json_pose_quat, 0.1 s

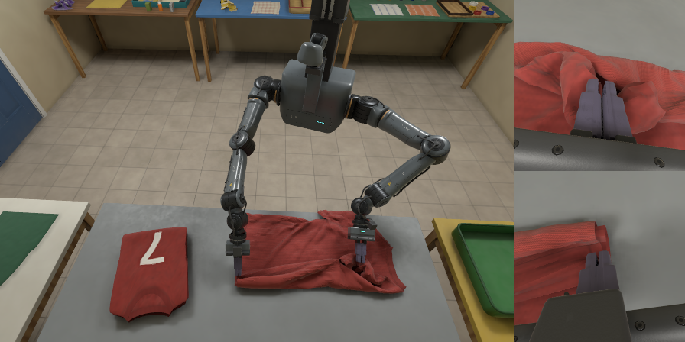R 838 -78 810, 69 25 -68, 35 -94 0, 2. L 637 368 845, 86 21 -47, 24 -97 0, 6. Base. Camera 1210 144 1937, -61 -22 -76, -34 94 0
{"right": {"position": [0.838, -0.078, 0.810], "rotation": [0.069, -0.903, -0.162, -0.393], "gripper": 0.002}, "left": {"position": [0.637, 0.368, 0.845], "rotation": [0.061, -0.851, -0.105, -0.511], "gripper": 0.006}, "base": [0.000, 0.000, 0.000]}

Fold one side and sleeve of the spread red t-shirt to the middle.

{"right": {"rotation": [0.068, -0.903, -0.161, -0.393]}, "left": {"gripper": 0.045}}
